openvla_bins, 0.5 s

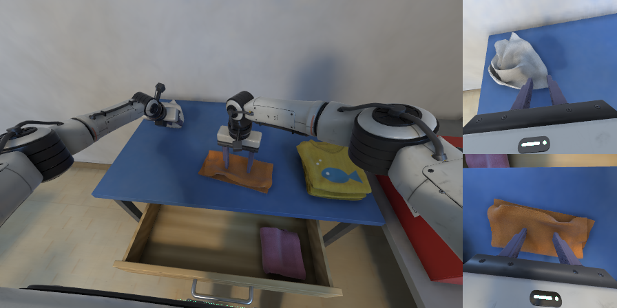R 24 47 649, 0 66 75, -97 -19 17, 71. L -257 -144 812, 6 5 100, 99 8 -6, 38. Base. Head 6 49. Camera 1319, 0 -66 -75

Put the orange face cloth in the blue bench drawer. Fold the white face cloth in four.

128 129 130 128 129 127 139 128 130 130 130 128 128 71 128 128 128 128 128
